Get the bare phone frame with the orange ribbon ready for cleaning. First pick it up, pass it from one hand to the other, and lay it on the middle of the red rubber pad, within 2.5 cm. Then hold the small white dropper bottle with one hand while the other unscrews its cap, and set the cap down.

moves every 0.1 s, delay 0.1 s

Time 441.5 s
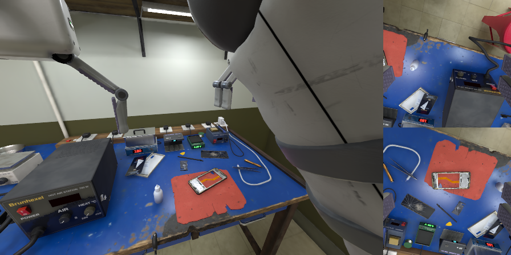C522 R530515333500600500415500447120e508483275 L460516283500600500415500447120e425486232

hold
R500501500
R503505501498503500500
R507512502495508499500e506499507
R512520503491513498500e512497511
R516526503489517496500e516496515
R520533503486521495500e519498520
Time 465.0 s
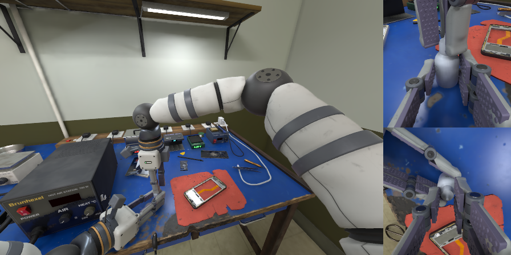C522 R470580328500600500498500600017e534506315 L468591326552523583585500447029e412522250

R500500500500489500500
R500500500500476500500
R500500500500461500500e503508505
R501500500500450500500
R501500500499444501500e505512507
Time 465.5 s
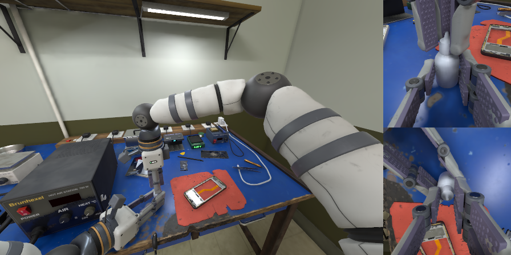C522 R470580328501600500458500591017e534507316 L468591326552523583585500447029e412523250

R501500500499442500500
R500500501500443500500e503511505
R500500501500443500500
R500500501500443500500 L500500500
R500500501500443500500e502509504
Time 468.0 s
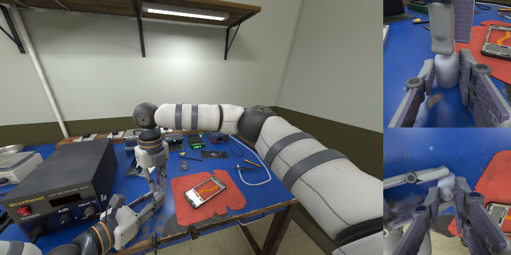C522 R470580328500600499566500575017e537525322 L468591326552523583585500447029e412522250

R500497500500456500500
R500499499500467500500e498519503
R500498500500481500500e498524503
hold
hold
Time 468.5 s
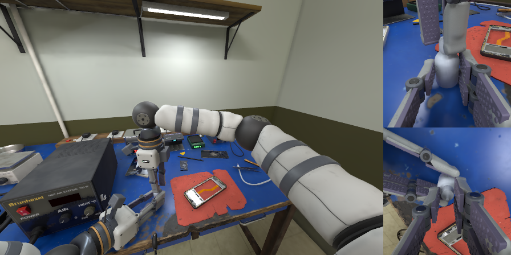C522 R470579328500600500510500599017e537531323 L468590326552522583585500447029e412522250

hold
R500499500500500500510
R500499500500500500509
hold
hold
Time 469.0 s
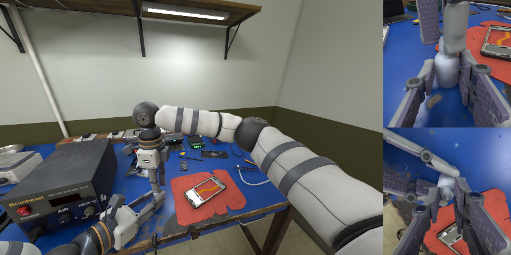C522 R470579328500600500510500599017e536532323 L468590326552522583585500447029e412522250

hold
hold
hold
R500500500500509500500
R500500500500521500500
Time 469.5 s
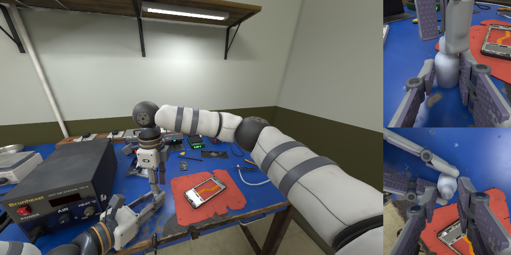C522 R470579328500600500512500599027e536532323 L468591326552523582585500447029e412522250

R499500500500536500500e500501500
R499501500500549500500
R500502500500556500500e500501500
R500500500500558500500
R500501500500558500500e501500500
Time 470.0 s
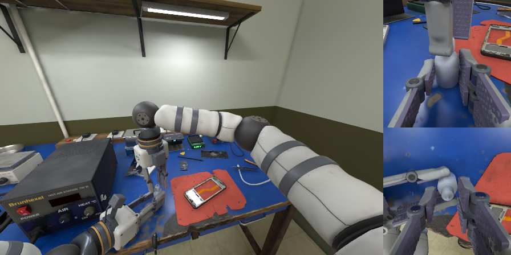C522 R470579328500600500578500563026e536532323 L468591326552523583585500447029e412523250

R500501501500558500500
R500501501500557500500e500500500
R500500501500557500500
R500501500500549500500
R500500500500537500500e500500500
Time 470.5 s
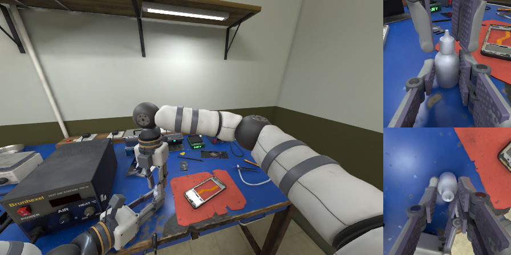C522 R470580329500600500591500459026e537531323 L468591326552523582585500447029e412523250

R500500500500521500500
R500500500500508500500
hold
hold
R500500500500500500484
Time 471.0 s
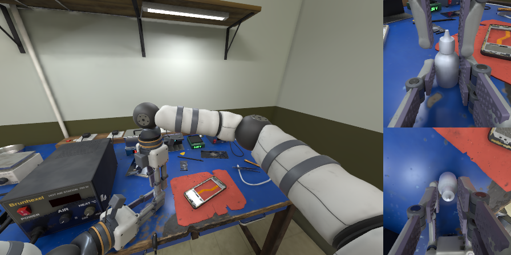C522 R470579329500600500582500443026e537531323 L468591326552523582585500447029e412523250

hold
hold
hold
hold
hold
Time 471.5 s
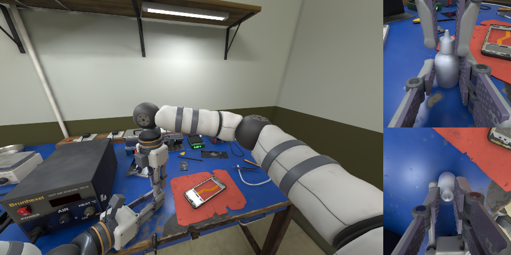C522 R470579329500600500582500443018e537531323 L468591326552523583585500447029e412523250

R500500500500496500500
R500500500500485500500
R500500500500472500500
R500500500500459500500e500502500
R500500499500449500500
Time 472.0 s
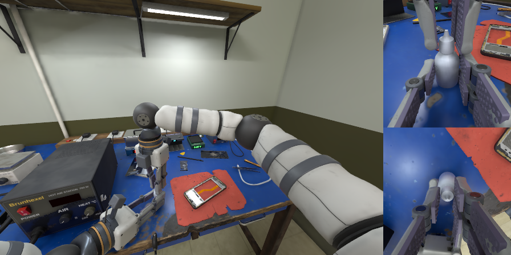C522 R470580329500600500597500476017e536531323 L468591326552523582585500447029e412523250

R500500499500445500500e499505501
R500500499500444500500
R500499500500443500500
R500498500500444500500e500501500
R500499500500445500500
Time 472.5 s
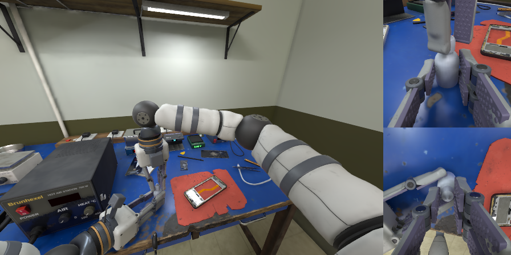C522 R470578328500600500579500562018e537531323 L468590326552523583585500447029e412522249

R501499500500449500500
R501498500500459500500e500502500
R501499500500472500500
R500500500500486500500
hold
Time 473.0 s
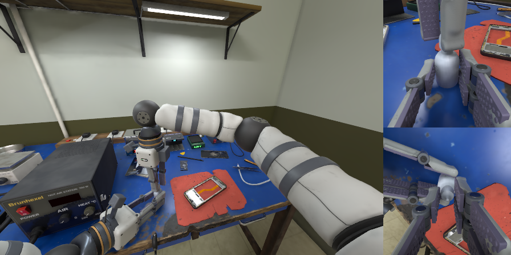C522 R470578328500600500518500598018e536532323 L468591326552523582585500447029e412522250

hold
R500493500
R499487501500501500500
R496487505500507500500
R493492509500513500500
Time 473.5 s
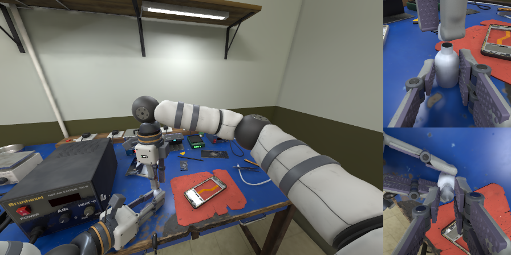C522 R470575329500600500518500598017e536531323 L468590326552523583585500447029e412522250

R491497511500516500500e490488496
R489499512500518500500e488491496
R489500513501519500500
R490503513501518500500
R489499514501518501500
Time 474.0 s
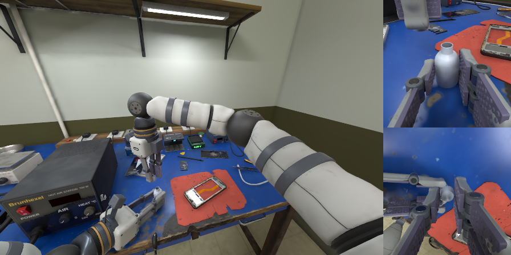C522 R465574335501600499548500588017e530527321 L468591326552523583585500447029e412522250

R490504513500518501500
R491517511501515500500
R493530508501511500500
R496536504501506500500e498521502
R499534501e501521503
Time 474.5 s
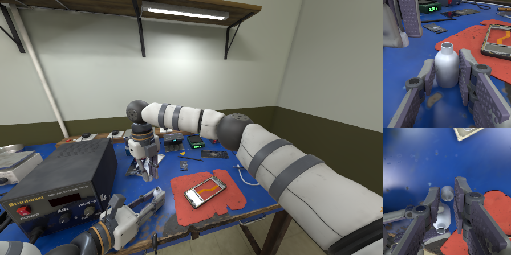C522 R460582340500600500569500573017e524529320 L468591326552523582585500447029e412522250

R500526500e503514502
R500515500500500501500
R500507500
hold
hold
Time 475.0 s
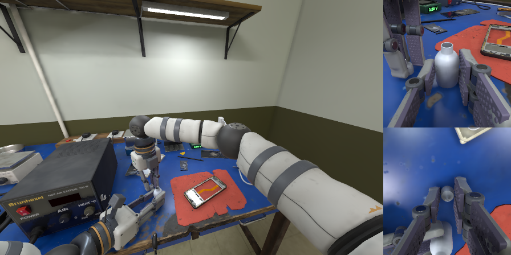C522 R460591340500600500569500572017e525536320 L468590326552523582585500447029e412522250

hold
R501500500500500500518 L500500500500500500523
hold
R500500500
hold
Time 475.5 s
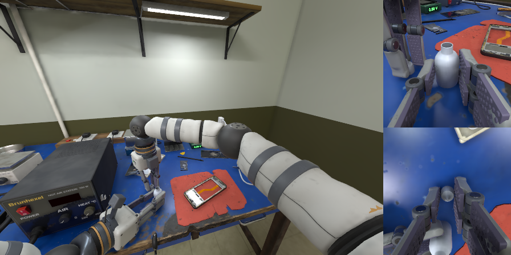C522 R460591340500600500569500572017e525535321 L468591326552523582585500447029e412522250

hold
hold
hold
hold
hold
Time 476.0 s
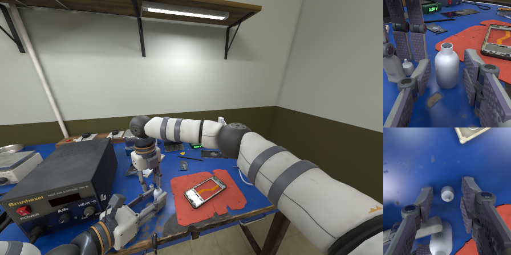C522 R460591340500600500569500572036e525535321 L468590326552523583585500447052e412522250

hold
R500496500 L498499498
R500490500 L496498493
R500477500 L491494485
R500464500 L485489477
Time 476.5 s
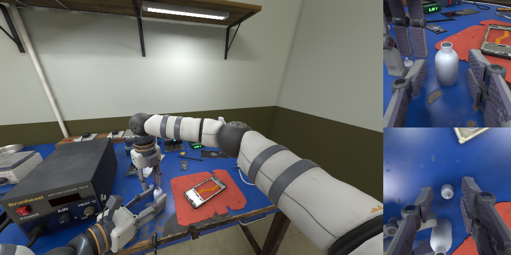C522 R460588340500600500569500572036e525534320 L467590324552523583585500447052e411522249

R500455500 L483483474
R500452499e494478494 L485476475
R500458500e491482494 L488476480
R499470500 L492481487
R500485500 L495491493
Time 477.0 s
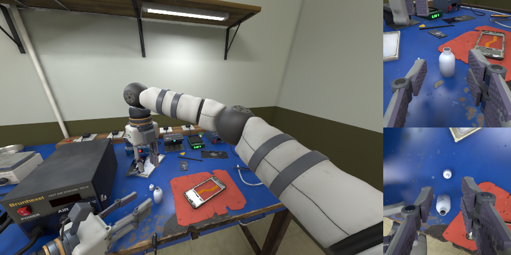C522 R460567341500600500569500572036e523524318 L460580312551523583585500447052e404512238

hold
hold
R500500500
hold
R500500500
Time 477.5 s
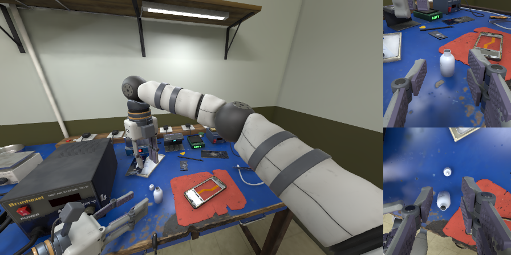C522 R460564340500600500569500572036e522522317 L459578311552523583585500447052e403510235

hold
hold
hold
hold
hold
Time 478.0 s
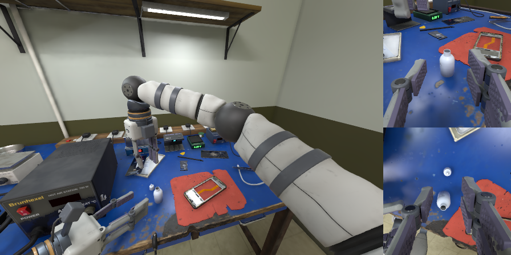C522 R460564340500600500569500572036e522522317 L459578311552523583585500447052e403510235

hold
hold
hold
hold
hold
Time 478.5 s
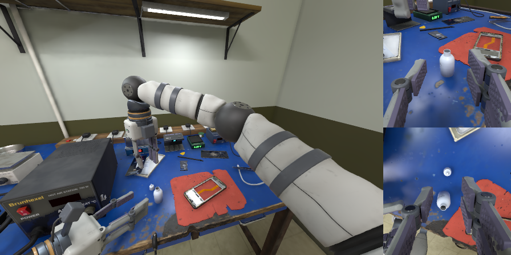C522 R460564340500600500569500572036e522522317 L459578311552523582585500447052e403510235

done
